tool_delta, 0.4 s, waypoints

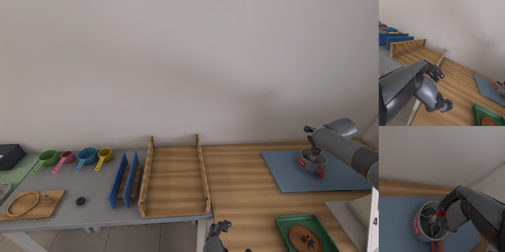R 567 551 568, 0 100 1, 62 -1 78, 17, tips 17 30 123, 25 63 124, 6 65 124, -14 43 56. L 129 537 206, 71 50 50, 58 -1 -81, 62, tips 17 -8 123, 27 -86 125, 6 -86 124, -13 -40 67. Base. Camera 651, 0 59 81, 100 0 0

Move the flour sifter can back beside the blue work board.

R500500498501500500505t500497500i500503500m500503500r500499500 L500500500500500500501t500500500i500500500m500500500r500501500 B500500500
